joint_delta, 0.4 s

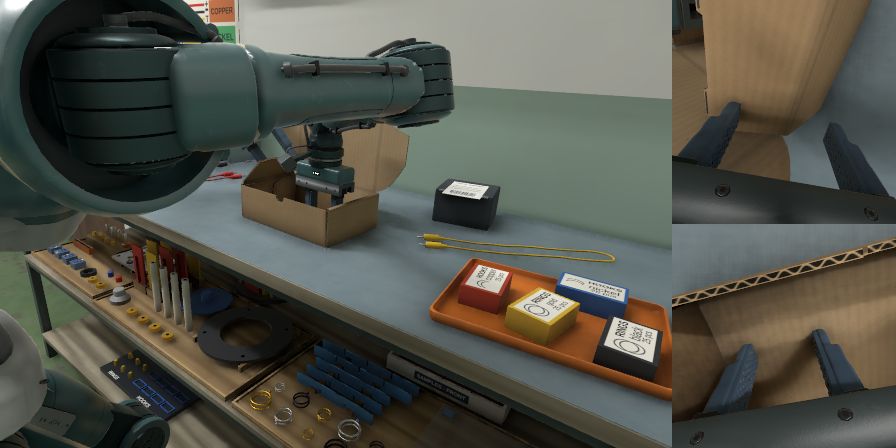R joints 93 17 -105 82 -85 77 -115, 495 -43 15, 0 0 -100, 1 100 0, 51. L joints 97 48 -102 93 112 -47 41, 551 138 101, 26 -57 -78, 0 81 -59, 76. Torso joints 321. Base. Camera -111 -560 307, 73 59 -34, 64 -77 4

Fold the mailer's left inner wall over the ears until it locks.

R487497493493494489497500 L560404428514354467658484 T499 B500500500
